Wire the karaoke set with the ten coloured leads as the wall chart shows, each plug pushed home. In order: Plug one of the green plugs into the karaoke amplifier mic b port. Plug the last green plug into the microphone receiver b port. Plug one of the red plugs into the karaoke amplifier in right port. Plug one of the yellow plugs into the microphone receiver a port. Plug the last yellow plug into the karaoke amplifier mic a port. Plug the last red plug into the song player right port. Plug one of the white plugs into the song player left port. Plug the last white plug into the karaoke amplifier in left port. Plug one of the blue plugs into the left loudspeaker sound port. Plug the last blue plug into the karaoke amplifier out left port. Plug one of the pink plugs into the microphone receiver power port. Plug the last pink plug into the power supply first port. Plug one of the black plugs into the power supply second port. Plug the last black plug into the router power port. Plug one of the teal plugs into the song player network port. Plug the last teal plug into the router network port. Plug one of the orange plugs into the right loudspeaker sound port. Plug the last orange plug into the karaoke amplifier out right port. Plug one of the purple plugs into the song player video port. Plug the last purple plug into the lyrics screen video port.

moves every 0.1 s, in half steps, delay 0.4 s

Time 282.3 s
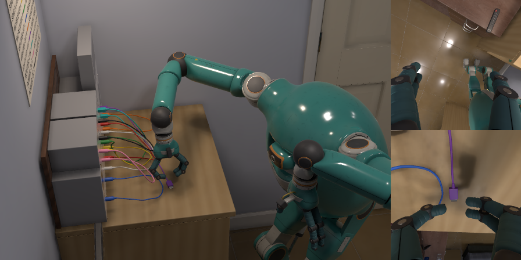C535 R478814623511599488592495538032t500475630i512524630m488524631e484747703 L568761510500600500446500584126t500575645i512426647m488426647e636725489

R506538506508500506500
R494538499t500503500i500497500m500497500
R479526493t500505499i500498500m500497499
R468512488t500502500i500498500m500498500
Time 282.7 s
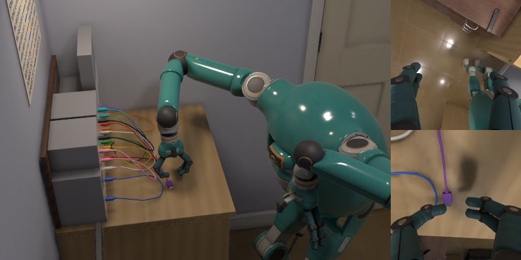C535 R481816626506600493593497537032t500475630i512524630m488524631e484747704 L568761510500600500446500584126t500575645i512426647m488426647e636725489

R473518490t500502500i500498499m500497499
R482526495t500504499i500494498m500494498
R484524496t500506500i500492497m500492497
R482518495t500492507i500501501m500502501
